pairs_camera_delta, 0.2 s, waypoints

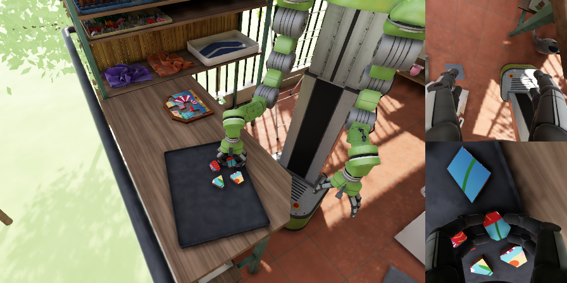R 82 95 1107, 1 70 72, 98 12 -13, 28, tips 19 -25 131, 18 19 131, -18 26 130, -18 -19 131. L 470 222 942, 1 70 72, -73 -48 48, 126, tips 18 74 147, 18 -74 147, -18 -74 147, -18 74 147. Base. Camera 872, -1 -70 -72

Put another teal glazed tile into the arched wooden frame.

R: position x=-2 y=-12 z=-8 rotation rx=-0.4 ry=+0.2 rz=+0.5 grip=-15 thumb thumb_x=+0 thumb_y=+9 thumb_z=-3 index index_x=+0 index_y=-13 index_z=-7 middle middle_x=+0 middle_y=-14 middle_z=-5 ring ring_x=+0 ring_y=+13 ring_z=-7 | L: position x=+0 y=+0 z=+0 | base forward=+0 left=+0 turn_left=+0.0
